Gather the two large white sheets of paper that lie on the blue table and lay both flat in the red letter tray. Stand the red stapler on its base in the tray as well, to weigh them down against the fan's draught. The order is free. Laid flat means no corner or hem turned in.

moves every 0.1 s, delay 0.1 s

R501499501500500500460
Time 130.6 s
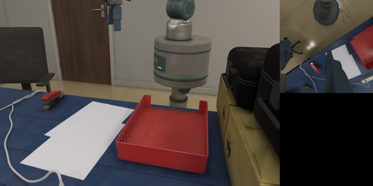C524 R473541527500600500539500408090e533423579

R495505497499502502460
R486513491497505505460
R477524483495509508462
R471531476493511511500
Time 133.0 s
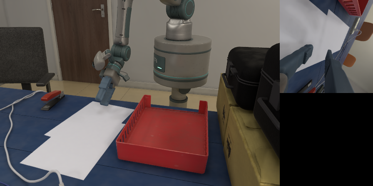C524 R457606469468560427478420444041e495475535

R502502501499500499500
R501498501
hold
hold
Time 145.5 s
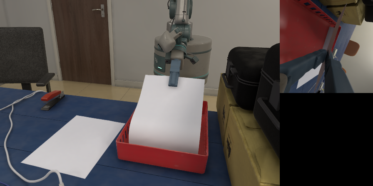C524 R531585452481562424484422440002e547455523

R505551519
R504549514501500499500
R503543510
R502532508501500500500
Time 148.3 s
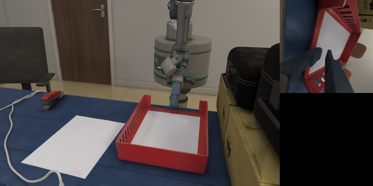C524 R535609470481564426484423438015e547473511

R501492504
hold
hold
hold
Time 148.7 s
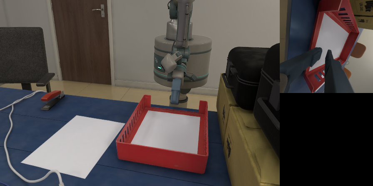C524 R535607470481564426484423438015e548471512

R499486497500500500526
R497472492499500499500
R492461483498500498500
R487459476498500497500
R479462469497500496500
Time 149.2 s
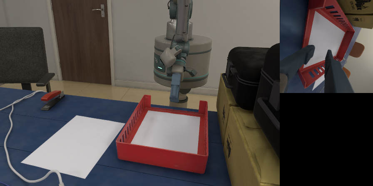C524 R533596465482563425482423439041e545458521

R472468466497499496500
R465476466497499497500
R461480468496500498500
R457486472
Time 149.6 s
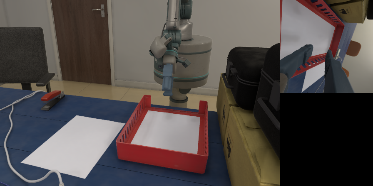C524 R521584450486561422479422442041e536453527

R454489475497500500500
R451493478498501501500
R450497482498501502500
R449500485499501502500
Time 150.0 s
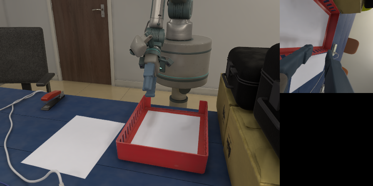C524 R501581439485559421478420444041e525457528

R448504488499501502500
R447507492499502503500
R448511495499502503500
R449516498500502503500
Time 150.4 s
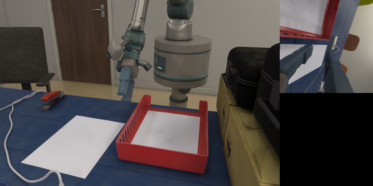C524 R478584434482558420480419445041e513465527

R451521500500502503500
R455528503500503503500
R460533506501503503500
R471536507
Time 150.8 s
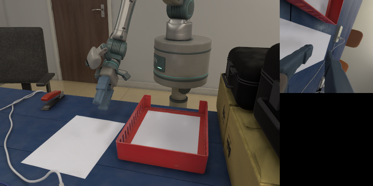C524 R458594434478557421482418445041e502478526

R481534507
R491528506500501501500
R498519504
R501510502
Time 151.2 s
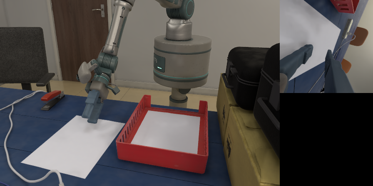C524 R451608436476558422483418445041e497489525

hold
hold
hold
R501501502
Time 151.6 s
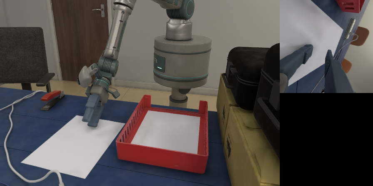C524 R451610436476558422482418445041e497490525

R502504503
R504503513
R508500526
R511500538500499500500
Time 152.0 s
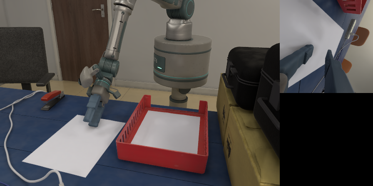C524 R452611441476558422483418445040e496489526

R513500544
R514500546499498500500
R515500547
R515500547500498500500
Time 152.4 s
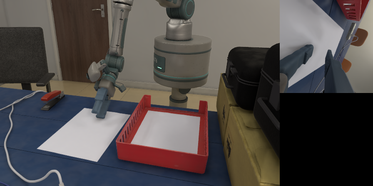C524 R457611459477557421484418445040e493483532

R515500547
R514500547
R514500547500499499500
R513500544500498499500
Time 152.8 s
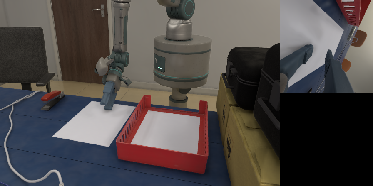C524 R462611478478557421485418445040e488480539

R513500540
R510500531
R507499523
R505496515
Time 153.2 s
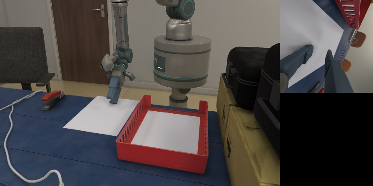C524 R466611491479557421485418445040e483479545

R505492513500499500500
R506491521
R509494532
R510497537
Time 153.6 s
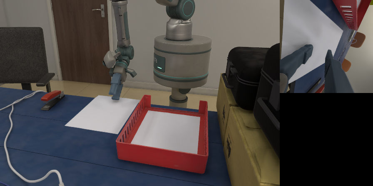C524 R468608499480558421486418444041e481476550

R510500536500500500500
R509507530
R507513522501500500500
R504518512
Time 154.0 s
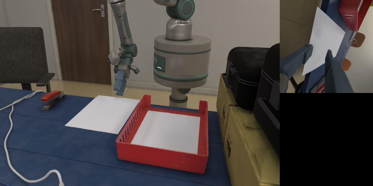C524 R472611512479558421486419444041e475480557

R501518502
R499516494
R498512489
R497504485
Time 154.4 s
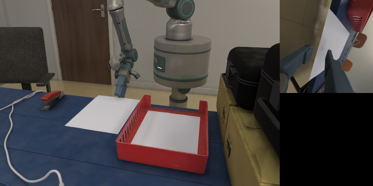C524 R471618510480558421486419444041e473487555

R497498485
R498496490
hold
hold
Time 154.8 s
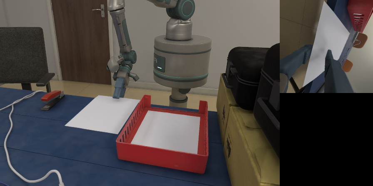C524 R470618506480558421486419443041e475486552

hold
R500499501500500500460
hold
hold
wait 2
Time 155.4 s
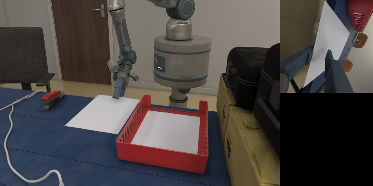C524 R470618506480558421486419443006e475486552

hold
hold
hold
R500485497
R499470493
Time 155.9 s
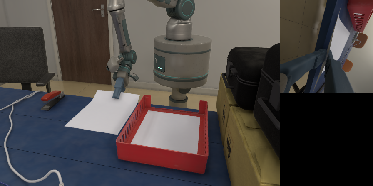C524 R470617505480558421486419444002e476484552

R498456489
R497449486
R496445485
R496444485501500500500
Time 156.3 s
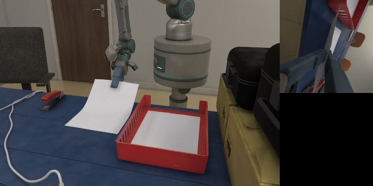C524 R468597500479559422486419443002e487464554

R497444485
R497445484
R496445483
R496445482500500499500
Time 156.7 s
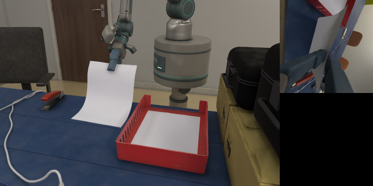C524 R467574493480560422485420442002e503444560

R496446482
R497446481
R497447480501500500500
R498447478
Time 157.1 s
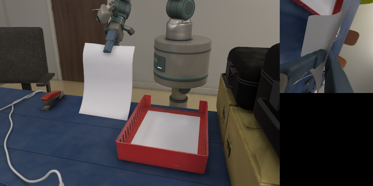C524 R466552484480561423484420441002e518432567

R500449474
R505453470
R515462465
R524472460
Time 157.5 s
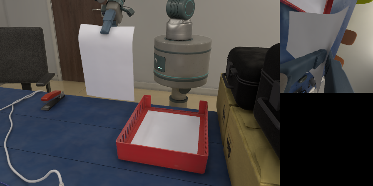C524 R468533472480561423484421441002e528427571

R531484457
R535493457499500500500
R537498458
R538499459498499501500
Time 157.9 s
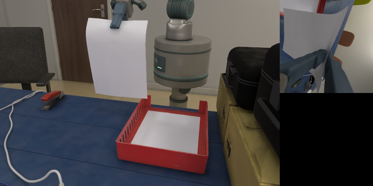C524 R482529453480561423484421441002e534428564

R538499459
R538499459
R538499459498500500500
R538500459
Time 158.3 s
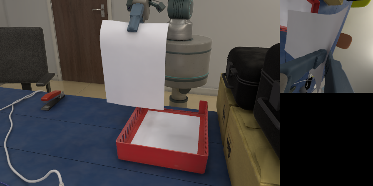C524 R498529435480559422485420442002e539431555

R538499459
R537499460499499500500
R534499464
R529498469498499500500
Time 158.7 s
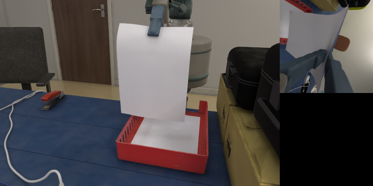C524 R513530418480559421486419443002e544436544

R523498477
R518498484
R511498491
hold
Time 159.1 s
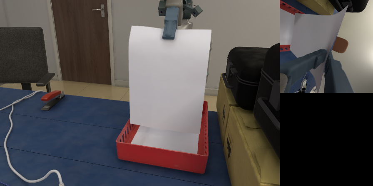C524 R520530410481558421486418444002e547439540

hold
hold
R500498502
hold
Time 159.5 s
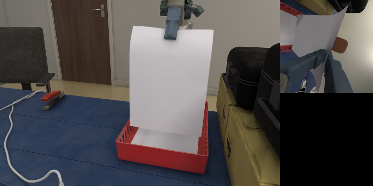C524 R520530410481557420486418444002e547439540

hold
hold
hold
hold
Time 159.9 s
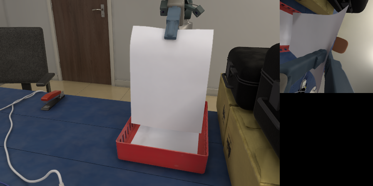C524 R520530410481558421486418444002e547439540

R500513503
R500528505
R501543508
R503548515
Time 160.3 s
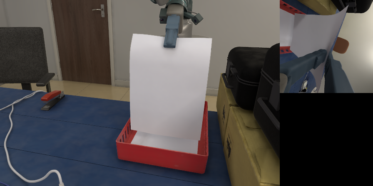C524 R520540411481558421486418444002e546442536

R508544529501500500500
R511535542
R513529549502500500500
R513529550503500499500
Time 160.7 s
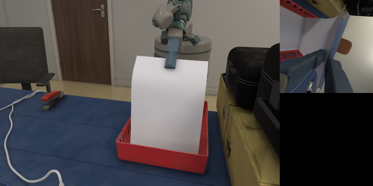C524 R524557426481558421486419443002e546443534

R513532547503500499500
R512536544503500499500
R511540540
R510543536502500500500
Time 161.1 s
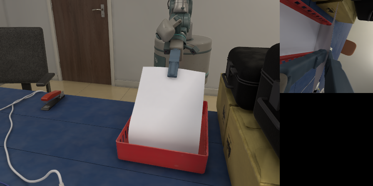C524 R529572444481561423485421441002e547445532

R509547533502500500500
R508549529503500499500
R506551524
R505552519
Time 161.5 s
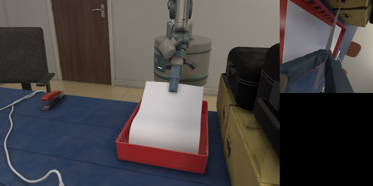C524 R532593456482563425485423438002e546458521

R504549515
R503543511
R502532507501500500500
R501522505
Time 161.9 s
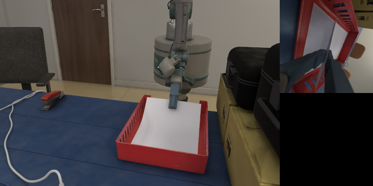C524 R533612460482564425485423438002e545476510

R501510503
hold
hold
hold
